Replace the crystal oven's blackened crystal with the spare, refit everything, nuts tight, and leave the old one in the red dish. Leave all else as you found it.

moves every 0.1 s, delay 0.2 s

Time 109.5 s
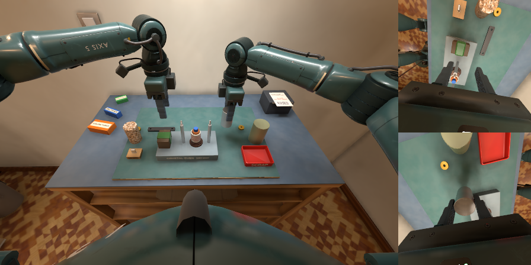C547 R531591358500600500502500400042e587538310 L477575348500600500499500600051e414524304 E499546

R516529496 L541515493
R507521498 L529526495500500499500
R501514499 L514528497
R500509500 L504521499
L500512500
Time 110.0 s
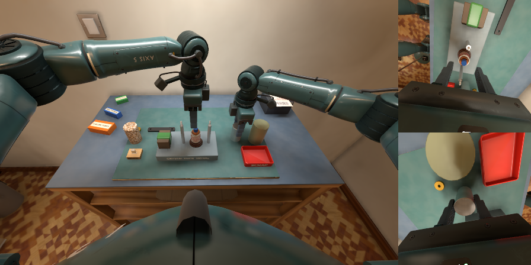C547 R540607355500600500502500400042e596546305 L499583344501600499499501600051e432526310 E499546

R500501500 L500506500
hold
hold
hold
hold
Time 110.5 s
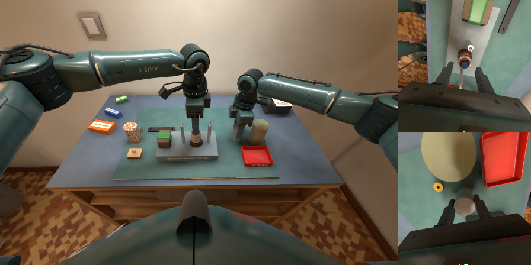C547 R541608355500600500502500400042e596547305 L499588344501600499499501600051e432530311 E499546

hold
R500500500500500500517 L499508501
L499517501
L500523500
L501523500
L500519500
L500513500
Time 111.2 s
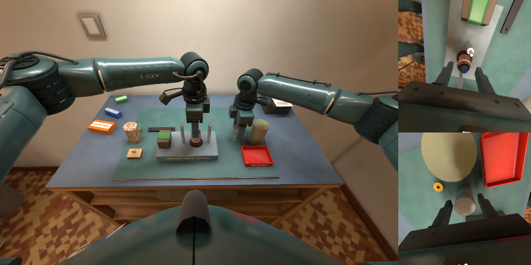C547 R540608355500600500502500400059e596547305 L499594345501600499498501600051e432533311 E499546

L500507500
hold
hold
L500500500500500500479
hold
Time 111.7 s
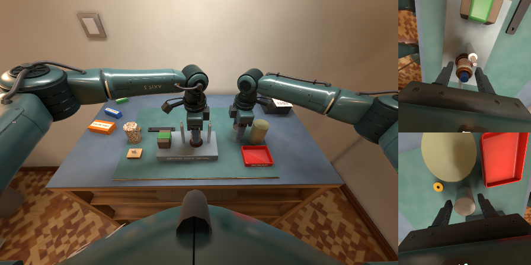C547 R540608355500600500502500400059e596547305 L499601345501600499498501600051e433536311 E499546

hold
hold
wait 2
L500499500500500500495
L500494500
L500487500
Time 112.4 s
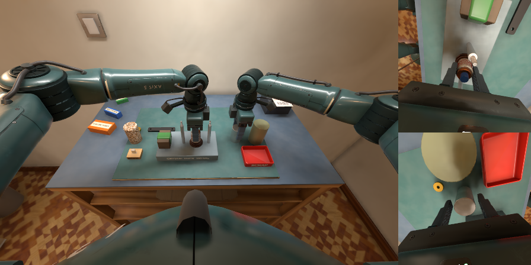C547 R540608355500600500502500400059e596547305 L499601345501600499498501600034e433536311 E499546

L500478500
R500498500 L500470500
R500489500 L500461500
R500476500 L499455501
R500462500 L494458502
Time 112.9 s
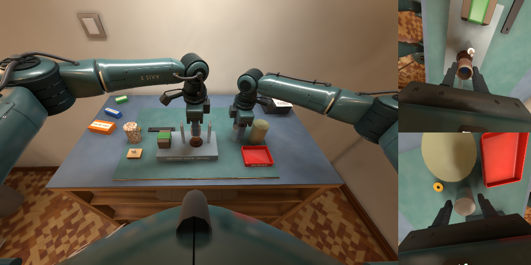C547 R540608355500600500502500400059e596547305 L499592345501600499498501600034e432531311 E499546

R499451500 L489467503
R496447499e499474503 L480478505
R491449497500500500484 L472486508
R475462493 L462493511
R458478489 L455498513
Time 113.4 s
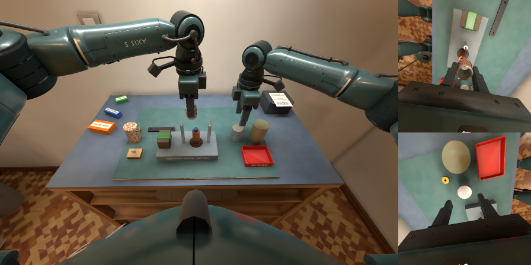C547 R540587355500600500502500400059e596538305 L494572346501600499499501600034e429522309 E499546

R449491486 L450501514500499501500e470499489
R447498485 L449502514
R447500485e463497511 L450507514
R449503485e463497509 L454516513
R458515488e470504506 L465532510
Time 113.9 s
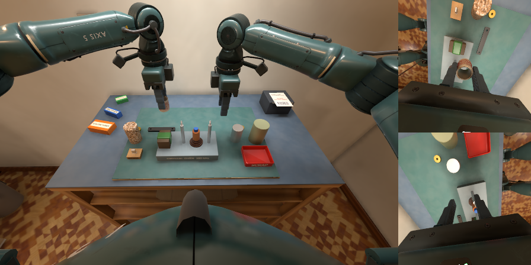C547 R519576349500600500502500400043e583532311 L470571353501600499498501600034e414522304 E499546

R470528492e478512504 L479545506
R485528496 L491551503
R496522499 L498552501
R501513500 L501551500
R501507500 L501548500500501499500
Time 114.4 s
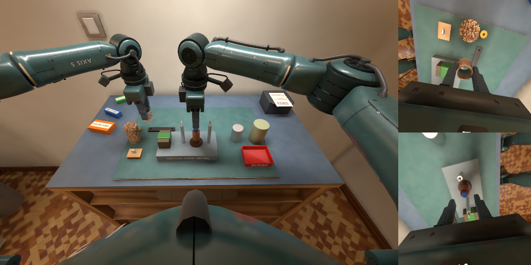C547 R500585344500600500502500400043e569535314 L454589357500600499498501600034e406531301 E499546

L501538500
L500527499
L501516500
L501510500
R500500500
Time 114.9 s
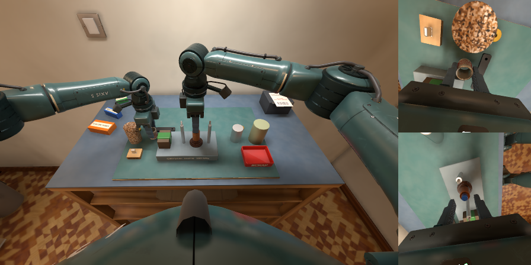C547 R500589344500600500502500400043e569538314 L454612357501600499499501600034e407542302 E499546

hold
hold
R500507500 L499501500500500500517
R500515500
R500521500
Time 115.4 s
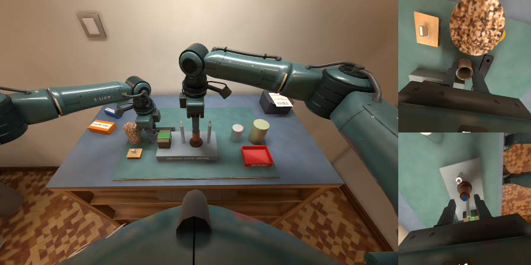C547 R500589344500600500502500400043e569538314 L455614357501600499499501600034e407543302 E499546

R500521500 L500498500
R500517500 L500489500
R500512500500500500460 L501477500
R500506500500500500460 L502464500500500498500
R500502500500500500462 L504458498500499493500
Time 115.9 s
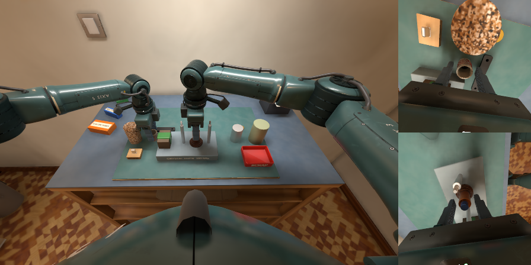C547 R500599343500600500502500400043e569543314 L454612357501600499499501600051e407542302 E499546

L514461494500499482500
L525470489500500472487
L535483485500500467500
R500499500 L540491482500500466500e479521481
R500495500 L540495481500500467500e483525482
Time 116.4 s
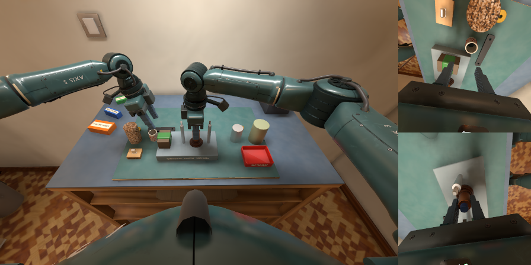C547 R500600344500600500502500400026e569543314 L462593354531595500498500600045e399538297 E499546

R500489500 L538497482501500469500e487526484
R500480500 L536503486500500475500
R500473501 L532507490500500482500
R502470504 L525510495500500490500
R505473508e500483500 L516511498e504507501
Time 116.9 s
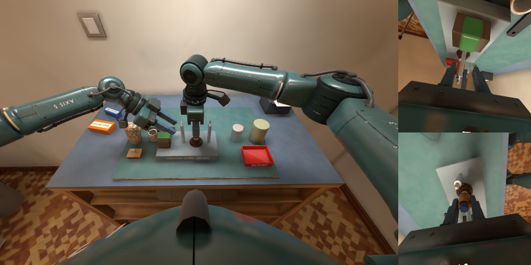C547 R500593344500600500502500400026e569541314 L482592346575566501498500600038e392550289 E499546

R509482517 L509507500e506505504
R514493526 L504504500e503503502
R520501534 L502502500
R525506537
R530517531
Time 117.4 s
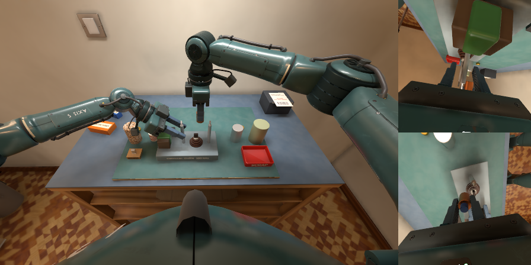C547 R505584352500600500502500400026e569535314 L489596345579562501498500600038e394556290 E499546

R533528523
R534535516
R534537511
R529538508e516515495
R523537506e511513496
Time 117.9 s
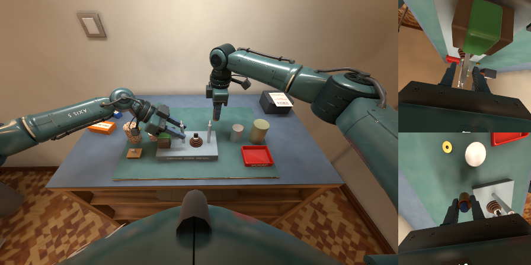C547 R521597366500600500502500400026e574541313 L489596345579562501498500600038e394555290 E499546

R514530504
R507522501
R502514500
R500509500
hold
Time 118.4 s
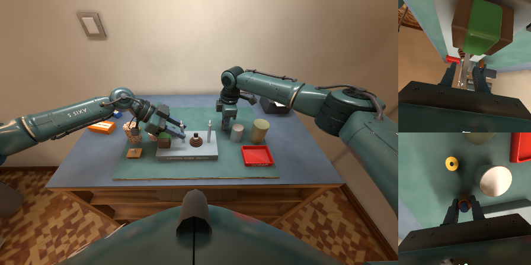C547 R530613368500600500502500400026e578548311 L489595345579562501498500600038e394555290 E499546

R500501500
hold
hold
R500501500500500500517 L500501501
L501501501500500500462
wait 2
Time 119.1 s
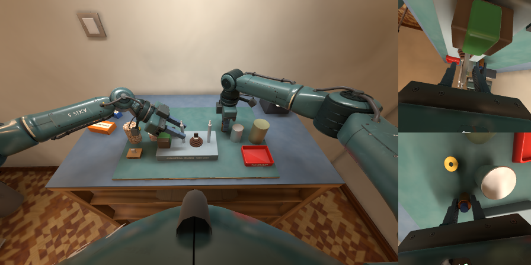C547 R530614368500600500502500400032e578549311 L489595345579562501498500600038e394555290 E499546

hold
R500500500
hold
R500498500
R500489500
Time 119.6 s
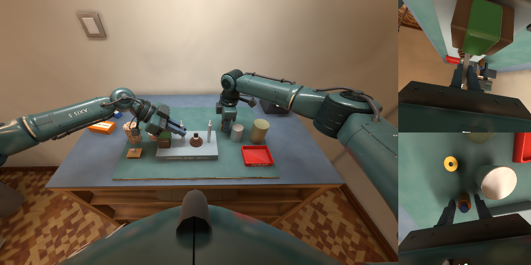C547 R530614368500600500502500400043e578549311 L489595345579562501498500600012e395556290 E499546

R500477500
R500463500
R500453500
R499447500e502472501 L500501501
R498447499500500500481 L500502501
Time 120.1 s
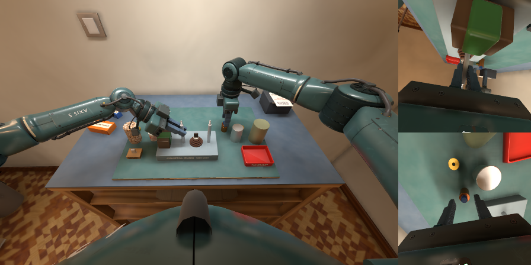C547 R530602368500600500502500400043e579545311 L489595345579562501498500600012e395556290 E499546

R491450494 L501503501
R483458487 L501504501
R471474477 L501505501
R462490470 L502506501
R458498467e486497503
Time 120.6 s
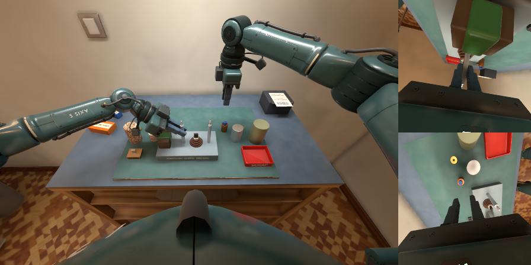C546 R525577364500600501502501400024e579532312 L489596345579562501498500600012e395556291 E499546

R459502467e484497503
R462510469
R466519473
R479532484
R492540495
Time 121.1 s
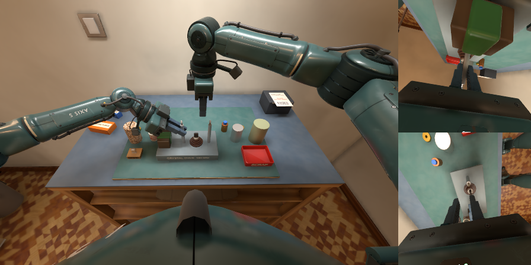C546 R504578347500600501502501400024e572531314 L489595345579562501498500600012e395556291 E499546

R500535500
R501524501
R500513501
R500506501
hold
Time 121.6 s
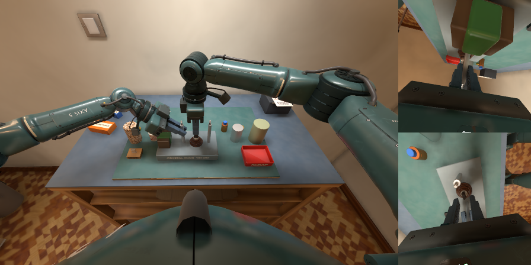C546 R500594343500600500502500400024e569540314 L489595345579562501498500600012e395556291 E499546

R501501501
hold
hold
R500501501
hold
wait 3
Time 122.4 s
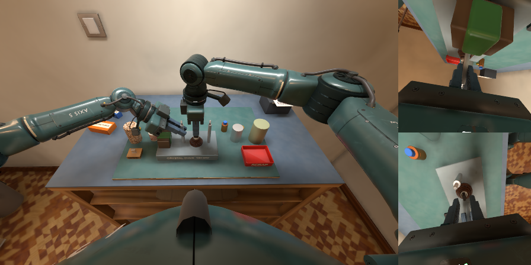C546 R500595344500600500502500400024e569541314 L489595345579562501498500600012e395556291 E499546

R501501502
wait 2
R500501501
hold
R500502501
R500507501
R500513501
R501515501
R501512502
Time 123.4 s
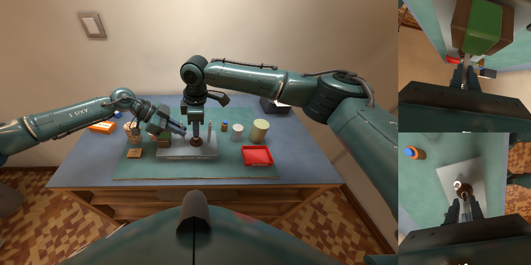C546 R500596344500600500502500400024e569541314 L489595345579562501498500600012e395556291 E499546

R501507502
R500503501
hold
R500501500500500500475
Re501495500
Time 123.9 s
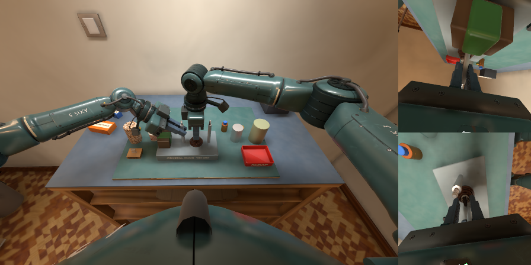C546 R500601344500600500502500400024e569544314 L489595345579562501498500600012e395556291 E499546

hold
hold
hold
hold
R501500501
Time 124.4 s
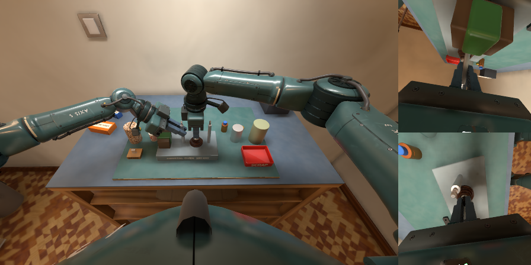C546 R500601344500600501502501400006e569543314 L489596345579562501498500600012e395556291 E499546

R501498501
R501496501
R500493501
R500491501
R500489501
R500494501
R500495501
R500495501
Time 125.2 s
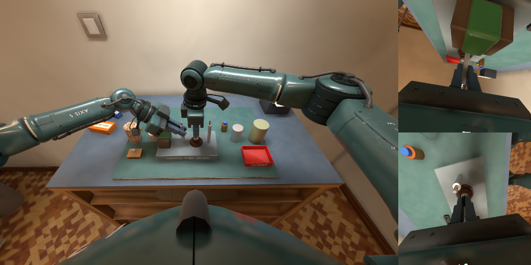C546 R500598344500600501502501400006e569542314 L489596345579562501498500600012e395556291 E499546

hold
hold
hold
R501490501 L501503500
R501477501 L500500500500500500526
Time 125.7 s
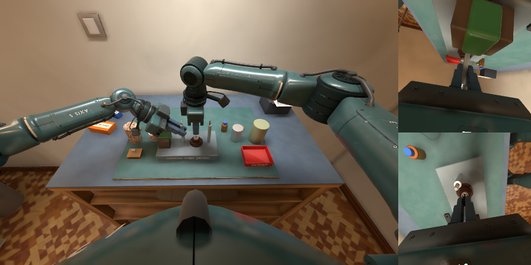C546 R500596344500600500502500400006e569541314 L489596345579562501498500600012e395556291 E499546

R501466501
R502462499
R509464498
R517472496 L499499499500500500491
R525482494 L491493499
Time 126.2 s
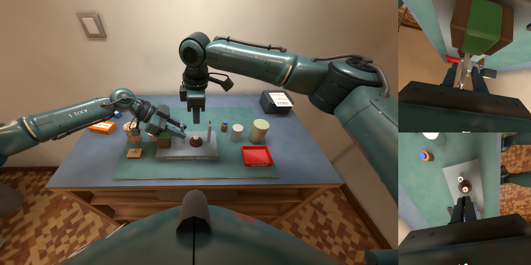C547 R501581344500600500502500400006e569535314 L489596345579562502498500600037e395556290 E499546

R533490493499500500500e533494492 L481488499500500503500
R542496491 L470490497500500515500
R549499489 L462495495499500528500
R553500488 L457499494499500534500
R553501488 L454502493500500535500
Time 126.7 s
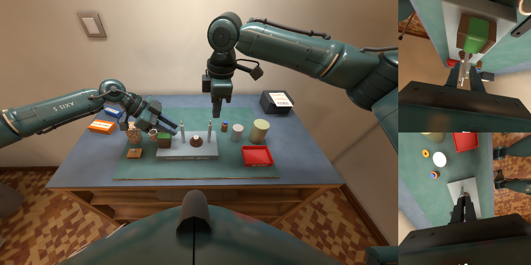C547 R518574340500600500502500400006e584530310 L480592344569573501498500600024e391551288 E499546

R552502489 L453503492500500535500
R552504489e543502470 L452503492499500534500
R548514490 L452505491499500528500
R540527491 L454510491500500520500
R525542494 L462523492500500510500
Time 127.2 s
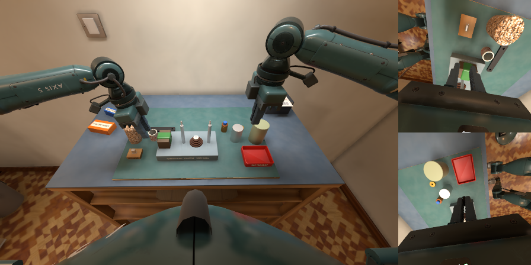C547 R547576334500600500502500400006e608533297 L455593339514599500498500600024e391535290 E499546

R512549498 L474533494499501503500
R504551500 L487531497
R501546500 L496522500
R500535500 L500512500
R500523500e499506500 L500506500
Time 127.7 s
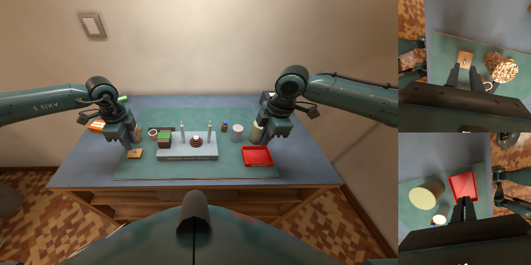C547 R556599331500600499502499400006e618542288 L440605336501600500498500600024e387538285 E499546

R500512500 L500502500
R500505500
R500503500
hold
hold
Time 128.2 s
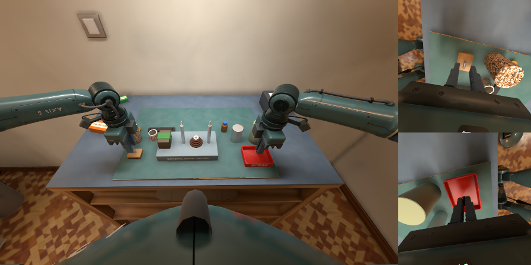C547 R556608331500600499502499400006e617546288 L440608336501600500498500600024e387539286 E499546

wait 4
R500499499
hold
hold
R500500500
hold
R500501500 L500501500
R500507500 L500507499
R500513500 L500514499
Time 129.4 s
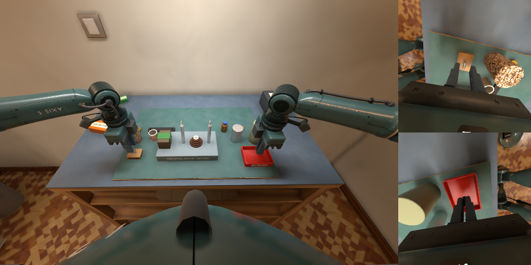C547 R556608331500600499502499400006e617546288 L440608336501600500498500600024e387539286 E499546

R500514500 L500515499
R500512500 L500512500500500500476
R499509500 L500506500
R499506500
R500503500
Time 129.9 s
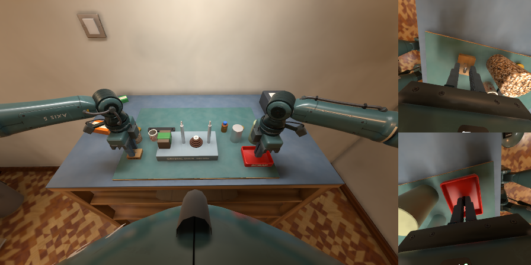C547 R556614331500600499502499400006e617548288 L440614336501600499498501600019e387542286 E499546

hold
hold
hold
L500496500
L500491500
L500487500
